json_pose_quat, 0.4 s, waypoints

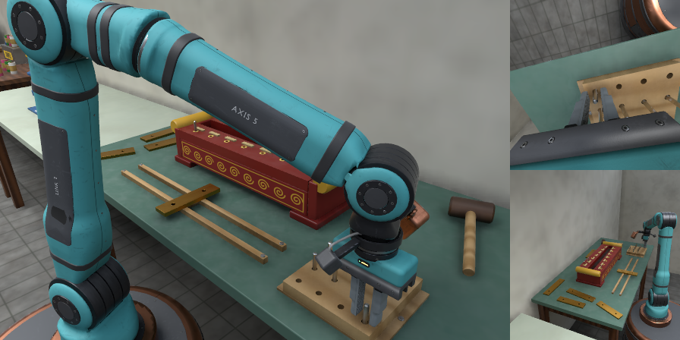R 322 -559 813, 0 0 -100, -6 100 0, 22. Camera -94 -809 1280, 57 70 -43, 76 -65 -3
{"arm": {"position": [0.322, -0.559, 0.813], "rotation": [0.000, -0.031, 1.000, 0.001], "gripper": 0.022}}

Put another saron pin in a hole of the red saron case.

{"arm": {"position": [0.321, -0.558, 0.816], "rotation": [0.001, -0.031, 1.000, 0.000], "gripper": 0.000}}
